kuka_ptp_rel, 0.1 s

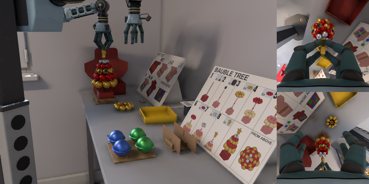R joints 98 51 -96 98 -85 89 41, 497 -233 1112, 0 0 -100, -100 -9 0, 100, tips 19 -58 131, 19 58 131, -19 58 131, -19 -58 131. L joints 72 3 -70 75 -113 102 49, 482 -41 1072, 0 0 -100, 96 -29 0, 5, tips 19 12 130, 19 -9 130, -19 -12 130, -19 10 130. Torso joints 825. Base. Camera -596 -904 1168, 83 49 -25, 51 -86 0

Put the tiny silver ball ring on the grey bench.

R: GRIP(99.7)
L: PTP_REL {A1 0.14, A2 -0.01, A3 0.09, A4 0.07, A5 0.10, A6 0.16, A7 0.07}
L: GRIP(0.0)
